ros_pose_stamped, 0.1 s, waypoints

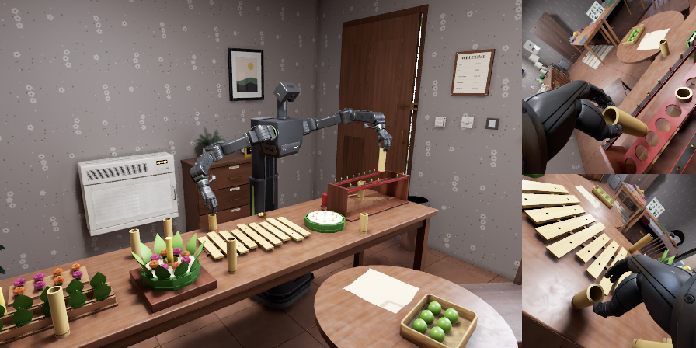R 181 -713 901, 0 1 -100, 97 -23 -1, 47, tips 13 9 105, 20 69 105, 6 69 105, -8 34 55, -18 33 50. L 638 226 1123, 1 0 -100, -87 49 0, 30, tips 13 -17 104, 19 -59 105, 5 -60 105, -8 -36 47, -18 -35 43. Base. Camera 1429 -1693 1488, -66 71 -25, 74 68 -1
right_pose: {position: {x: 0.1812, y: -0.7128, z: 0.9010}, orientation: {x: -0.785, y: -0.620, z: -0.003, w: 0.006}}
right_gripper: {position: 0.0472}
right_thumb: {thumb_x: 0.0129, thumb_y: 0.0095, thumb_z: 0.1046}
right_index: {index_x: 0.0200, index_y: 0.0691, index_z: 0.1055}
right_middle: {middle_x: 0.0057, middle_y: 0.0694, middle_z: 0.1053}
right_ring: {ring_x: -0.0080, ring_y: 0.0340, ring_z: 0.0551}
right_little: {little_x: -0.0182, little_y: 0.0328, little_z: 0.0498}
left_pose: {position: {x: 0.6377, y: 0.2256, z: 1.1227}, orientation: {x: -0.506, y: 0.863, z: 0.000, w: 0.003}}
left_gripper: {position: 0.0299}
left_thumb: {thumb_x: 0.0126, thumb_y: -0.0170, thumb_z: 0.1044}
left_index: {index_x: 0.0193, index_y: -0.0588, index_z: 0.1054}
left_middle: {middle_x: 0.0054, middle_y: -0.0603, middle_z: 0.1053}
left_ring: {ring_x: -0.0085, ring_y: -0.0362, ring_z: 0.0471}
left_little: {little_x: -0.0183, little_y: -0.0350, little_z: 0.0427}
base: {forward: 0.0000, left: 0.0000, turn_left: 0.000}

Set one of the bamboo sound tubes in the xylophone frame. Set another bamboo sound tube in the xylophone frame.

right_pose: {position: {x: 0.1813, y: -0.7131, z: 0.8947}, orientation: {x: -0.785, y: -0.619, z: 0.001, w: 0.004}}
right_thumb: {thumb_x: 0.0130, thumb_y: 0.0092, thumb_z: 0.1046}
right_index: {index_x: 0.0200, index_y: 0.0692, index_z: 0.1055}
right_middle: {middle_x: 0.0057, middle_y: 0.0696, middle_z: 0.1054}
right_ring: {ring_x: -0.0080, ring_y: 0.0340, ring_z: 0.0553}
right_little: {little_x: -0.0180, little_y: 0.0326, little_z: 0.0493}
left_pose: {position: {x: 0.6375, y: 0.2264, z: 1.1228}, orientation: {x: -0.506, y: 0.863, z: -0.002, w: 0.002}}
left_gripper: {position: 0.0145}
left_thumb: {thumb_x: 0.0135, thumb_y: -0.0327, thumb_z: 0.1009}
left_index: {index_x: 0.0187, index_y: -0.0530, index_z: 0.1040}
left_middle: {middle_x: 0.0058, middle_y: -0.0508, middle_z: 0.1023}
left_ring: {ring_x: -0.0086, ring_y: -0.0364, ring_z: 0.0470}
left_little: {little_x: -0.0178, little_y: -0.0341, little_z: 0.0433}
base: {forward: 0.0002, left: 0.0005, turn_left: 0.000}
